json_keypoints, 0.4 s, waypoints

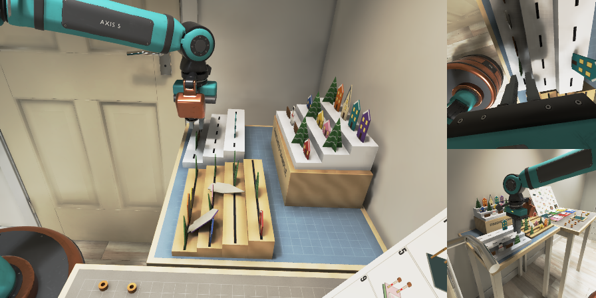R 533 442 95, 0 0 -100, 96 27 0, 16. Camera 837 -243 475, -26 81 -53, 95 32 2
{"arm": {"points": [533.1, 441.3, 215.2, 515.9, 436.7, 95.2, 550.8, 446.4, 95.3]}}

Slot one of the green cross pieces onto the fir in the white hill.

{"arm": {"points": [647.1, 341.7, 254.4, 629.4, 337.1, 134.4, 664.2, 347.4, 134.4]}}
